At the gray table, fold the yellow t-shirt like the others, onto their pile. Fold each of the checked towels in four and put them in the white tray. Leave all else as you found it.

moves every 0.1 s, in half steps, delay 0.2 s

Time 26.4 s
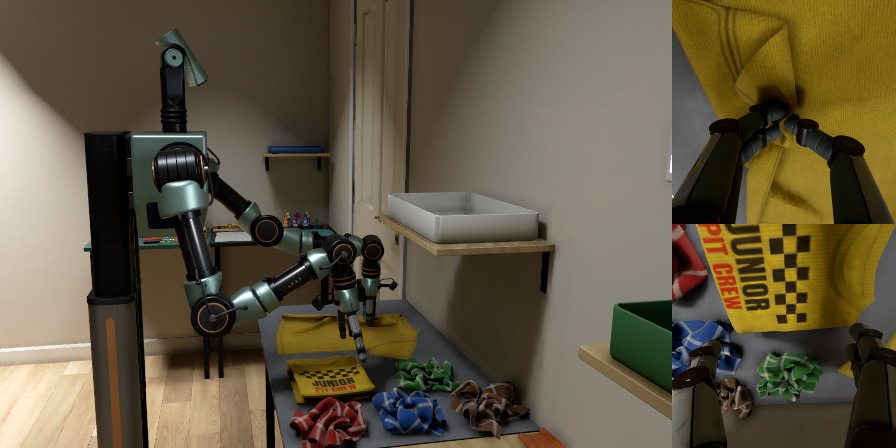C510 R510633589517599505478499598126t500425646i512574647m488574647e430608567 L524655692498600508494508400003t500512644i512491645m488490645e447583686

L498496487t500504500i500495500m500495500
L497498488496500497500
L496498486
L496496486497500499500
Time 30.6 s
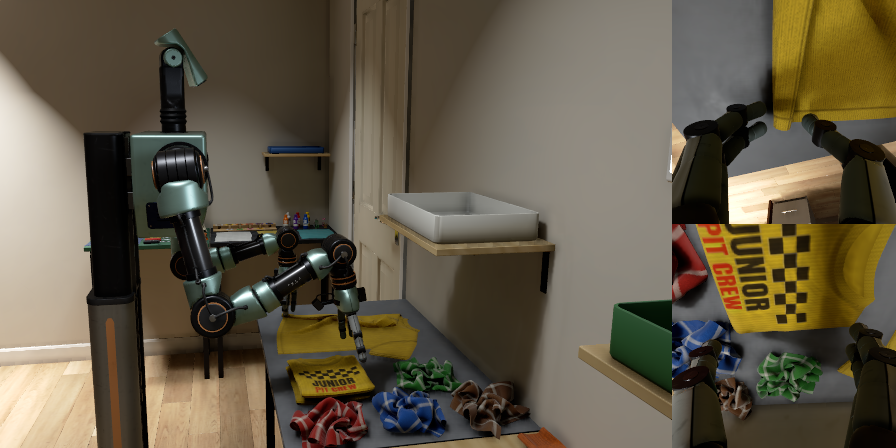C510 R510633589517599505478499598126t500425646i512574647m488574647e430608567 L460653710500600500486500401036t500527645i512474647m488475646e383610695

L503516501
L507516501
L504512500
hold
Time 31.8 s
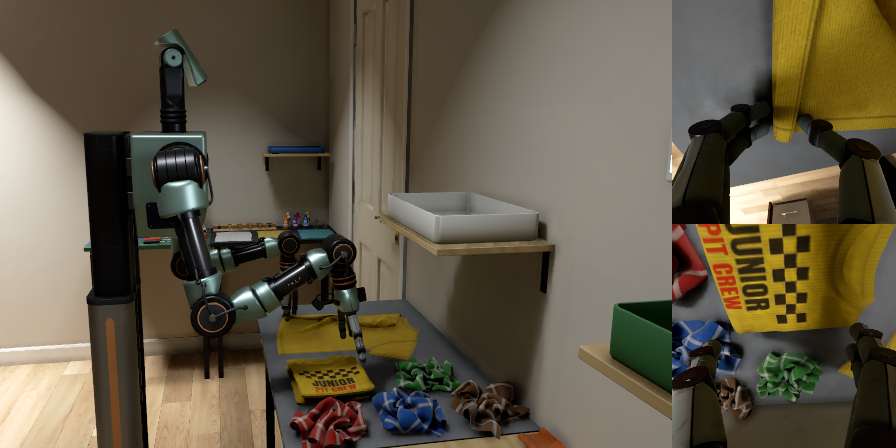C510 R510633589517599505478499598126t500425646i512574647m488574647e430608567 L461657710500600500486500401028t500523645i512478647m488478646e384610695

Lt500495500i500505500m500504500
Lt500495500i500505500m500504500
Lt500496500i500505500m500504500
Lt500496500i500505500m500504500
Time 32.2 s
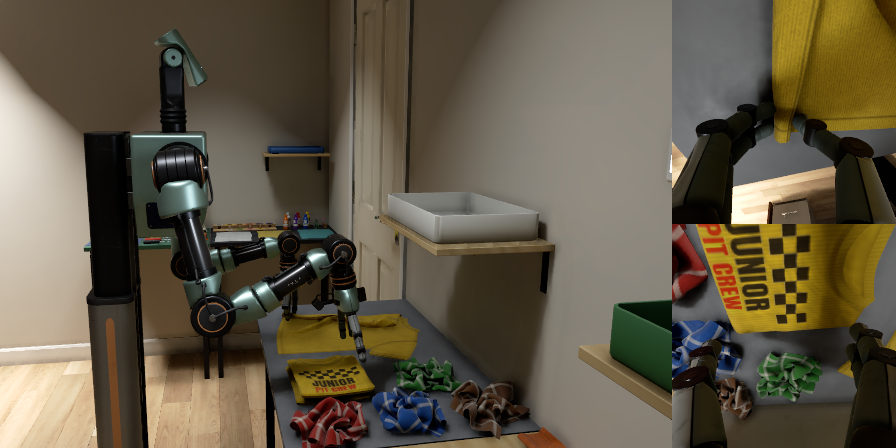C510 R510633589517599505478499598126t500425646i512574647m488574647e430608567 L461657710500600500486500401016t500517645i512484647m488482646e384610695

Lt500495500i500505500m500504500
Li500505500m500504500
Lt500495500i500505500m500504500
Lt500495500i500506500m500504500
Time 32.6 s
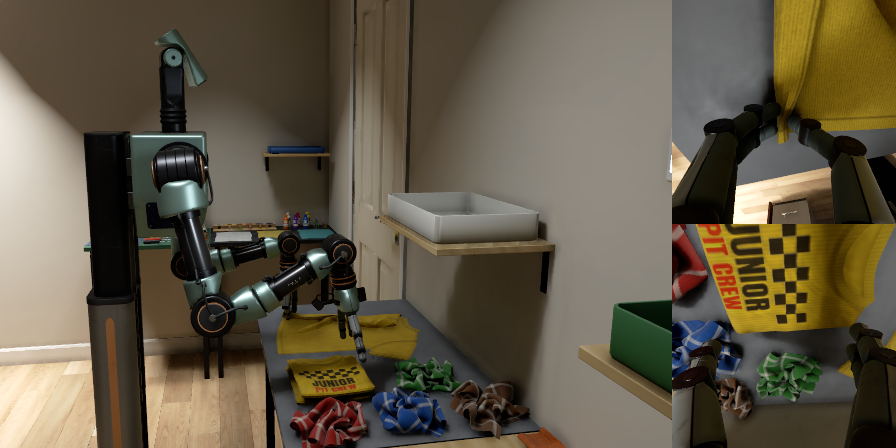C510 R510633589517599505478499598126t500425646i512574647m488574647e430608567 L461657710500600500486500401006t500511645i512490647m488487646e384610695

Lt500495500i500506500m500504500
Lt500495500i500506499m500505500
Lt500494500i500507499m500505500
Lt500498499m500506500
Li500504498m500507499
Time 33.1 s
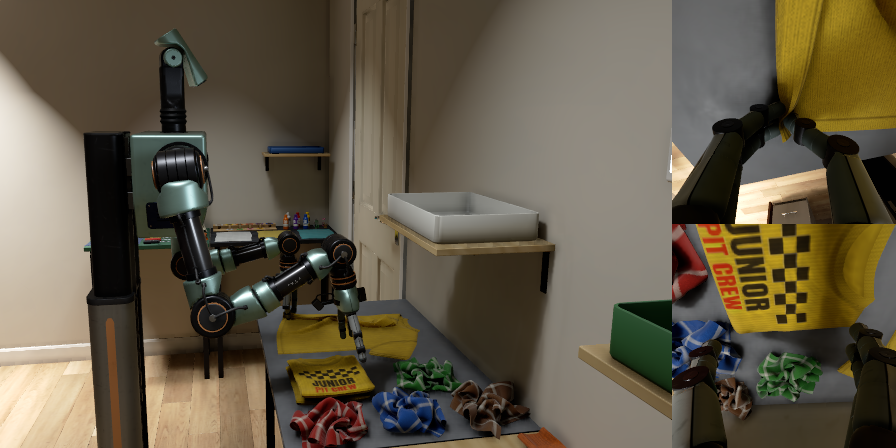C510 R510633589517599505478499598126t500425646i512574647m488574647e430608567 L461657710500600500486500401000t500508647i512493648m488491647e384610695

Lm500508499
Lt500488495i500510495m500507496
Lt500478490i500517492m500513493
Lt500470483i500523488m500520488
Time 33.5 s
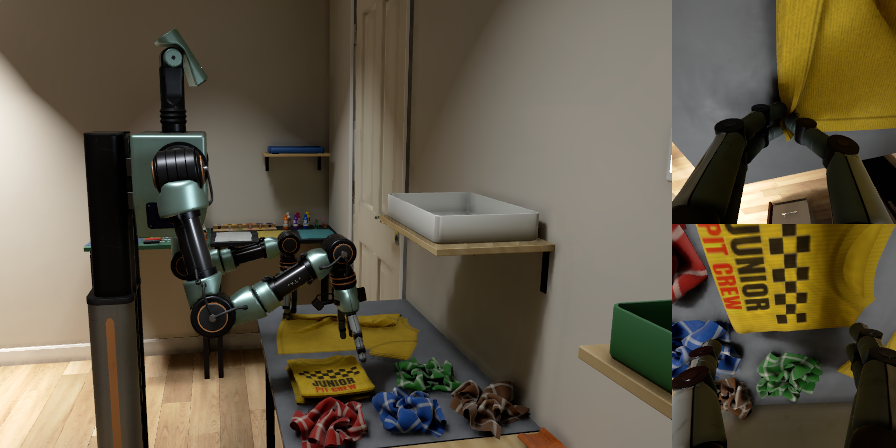C510 R510633589517599505478499598126t500425646i512574647m488574647e430608567 L461657710500600500486500401000t500509647i512495648m488495648e384610695

Li500524487
Lt500472483
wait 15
L488488494500496500500
L481478487498492501500
L477474484497490499500
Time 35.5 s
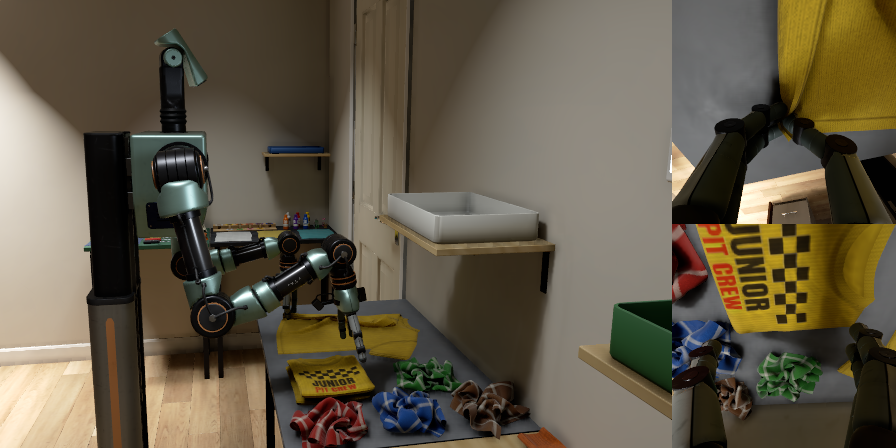C510 R510633589517599505478499598126t500425646i512574647m488574647e430608567 L461657710500600500486500401000t500507646i512495648m488494647e384610695

L478476482496490500500
L481476478495488498500
L483476477495486498500
L484478476493488499500
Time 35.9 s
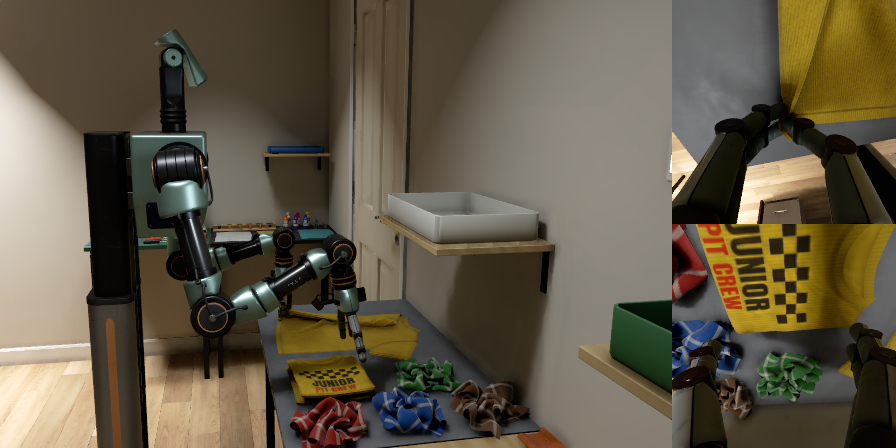C510 R510633589517599505478499598126t500425646i512574647m488574647e430608567 L457652707500600498492498400000t500507646i512495648m488494647e380610693

L487478473491488500500
L491478471490488498500
L492482469488488499500
L494490468488488499500
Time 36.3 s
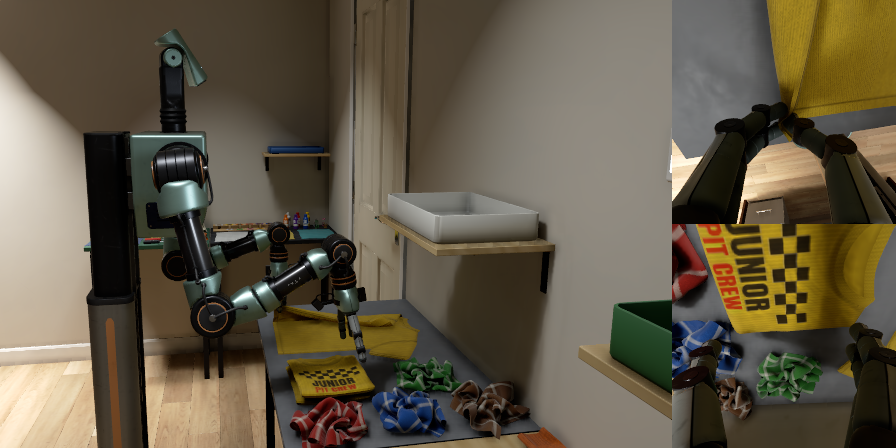C510 R510633589517599505478499598126t500425646i512574647m488574647e430608567 L454648702502600493501493400000t500507646i512495648m488494647e378610690

L495496467488488499500
L498502468490488498500
L498506468491488500500
L498512468491490500500
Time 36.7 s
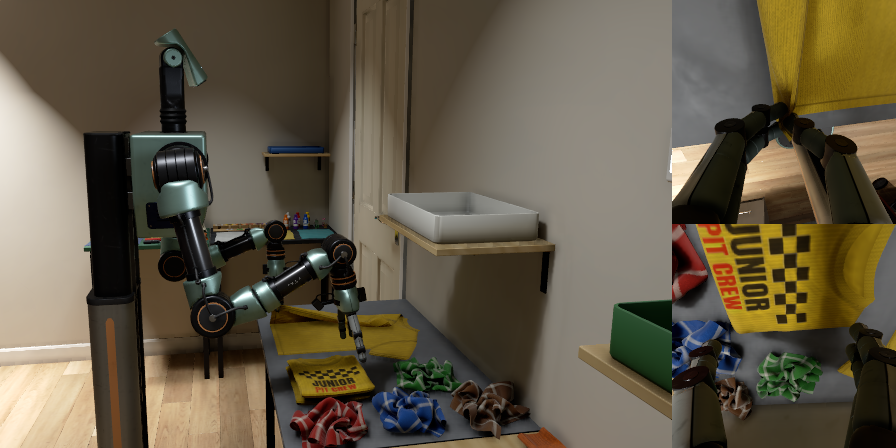C510 R510633589517599505478499598126t500425646i512574647m488574647e430608567 L453645695503599486510485402000t500507646i512495648m488494647e377609686

L500516471491492500500
L500510482493496499500
hold
hold
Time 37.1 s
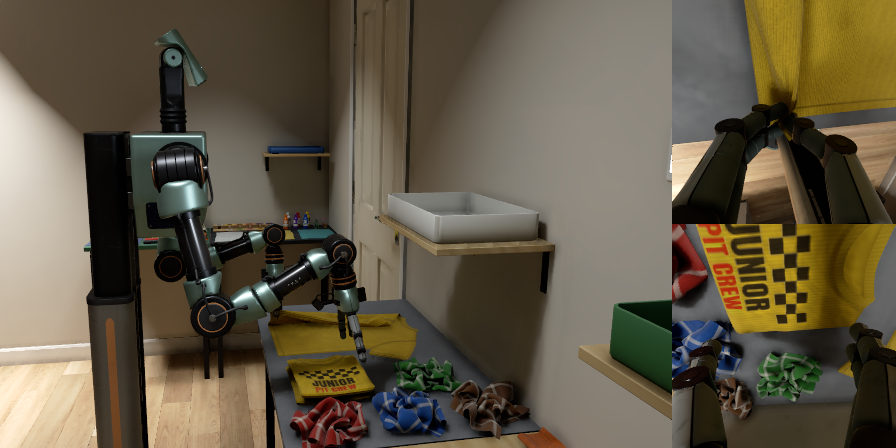C510 R510633589517599505478499598126t500425646i512574647m488574647e430608568 L453648689505598480517479404000t500507646i512495648m488494647e375609680

hold
hold
hold
L500508500502498499500
L500518500502496499500
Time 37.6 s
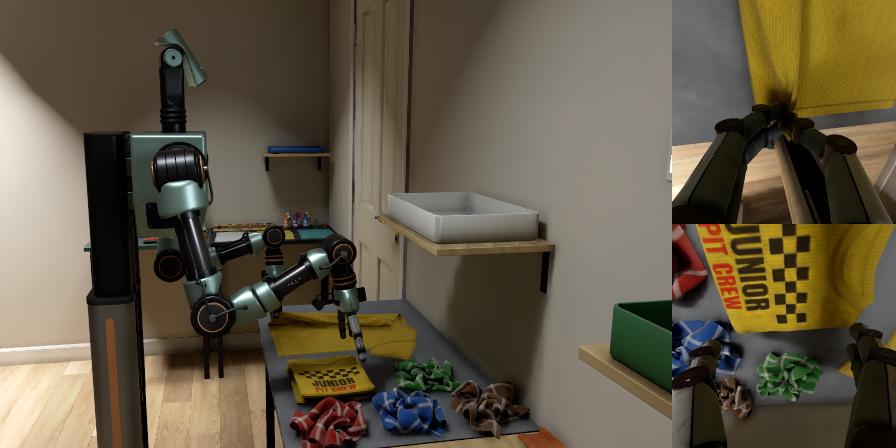C510 R510633589517599505478499598126t500425646i512574647m488574647e430608568 L453648688505597478517478404000t500507646i512495648m488494647e375609680

L499522498
L499520498501496502500
L501520497503496501500
L501518497502496499500
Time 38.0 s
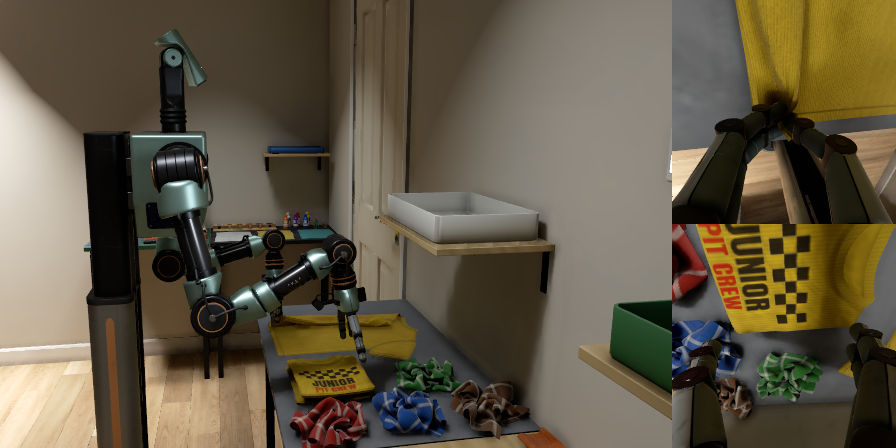C510 R510633589517599505478499598126t500425646i512574647m488574647e430608567 L453652688506598479519478404000t500507646i512495648m488494647e375608680

L499510498
hold
hold
hold
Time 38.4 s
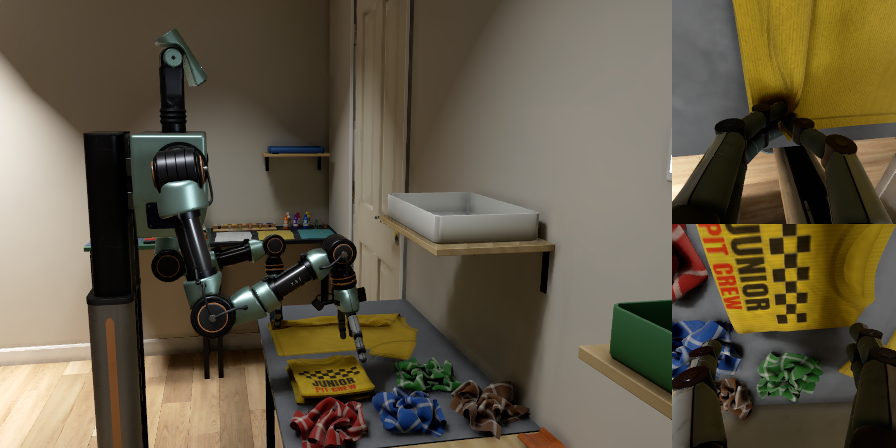C510 R510633589517599505478499598126t500425646i512574647m488574647e430608567 L454655687506598480521479404000t500507646i512495648m488494647e374608678

hold
L499498498498500501500t500476485i500520489m500517490
L500498496t500493494i500504496m500503496
L500498496496500500500t500512499i500486499m500486499
L499496494495500498500t500519500i500482499m500481500
L498494496496500500500t500521501i500478500m500480501
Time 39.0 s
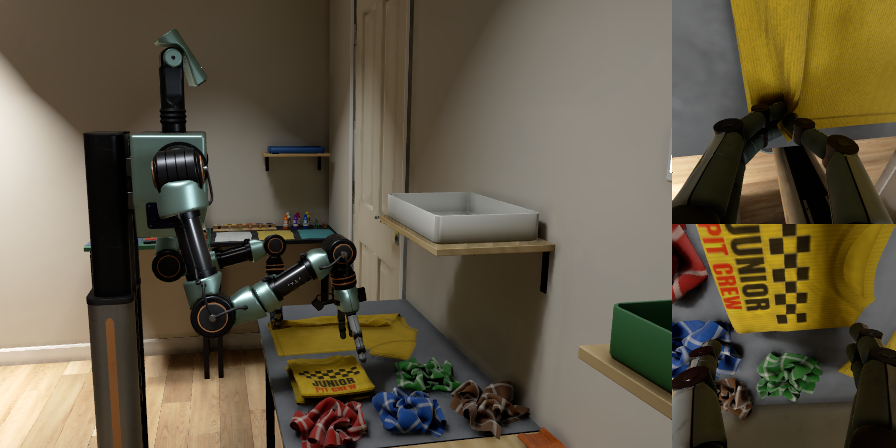C510 R510633589517599505478499598126t500425646i512574647m488574647e430608567 L454655687505598479521478405000t500507645i512495647m488493646e375608679

L498492496497500499500t500511500i500488500m500489500
L499492498497500499500m500496500
L499492498497500499500
L500492500m500501500
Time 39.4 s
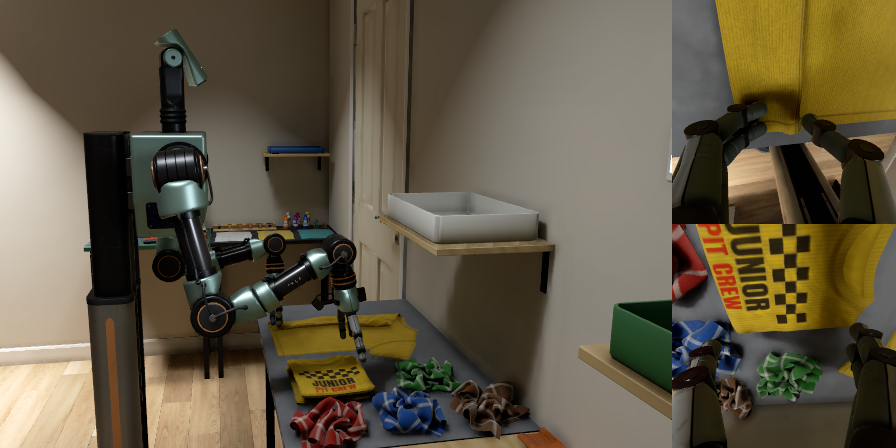C510 R510633589517599505478499598126t500425646i512574647m488574647e430608567 L454654686506597476521476405036t500527645i512474646m488474646e375608680

L498492501
hold
hold
hold
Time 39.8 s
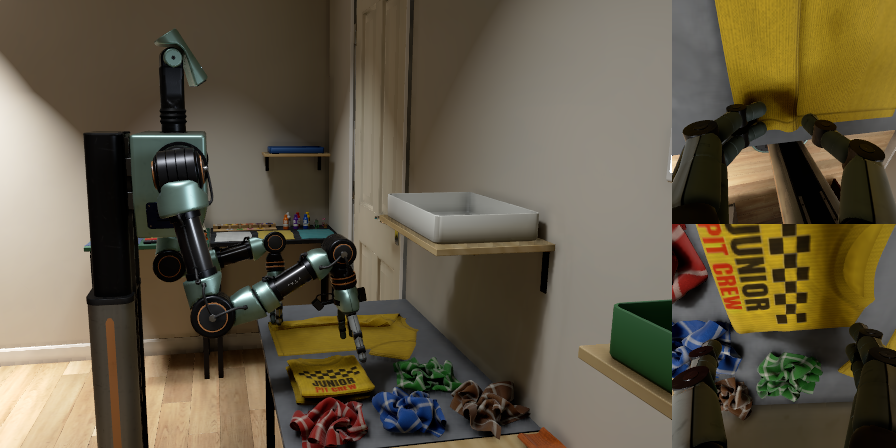C510 R510633589517599505478499598126t500425646i512574647m488574647e430608567 L454653686506597476521475406035t500527645i512474646m488474646e375608680

L499470507
L500444518
L503434530504500498500
L510444540505500497500
L519452549509500496500
